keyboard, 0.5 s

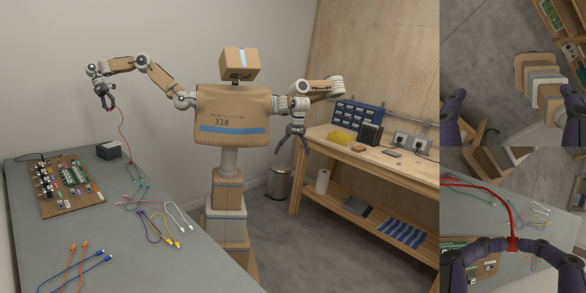R -545 430 1463, 49 81 -31, 62 -58 -53, 10, tips 0 -14 130, 0 13 130. L 376 520 1238, 0 100 0, -100 0 -5, 126, tips 0 75 146, 0 -74 147. Base. Camera 814, 2 38 92, 100 -6 0

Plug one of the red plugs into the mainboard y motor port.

R> a22 f67 s11 k15 q27 j22 x10
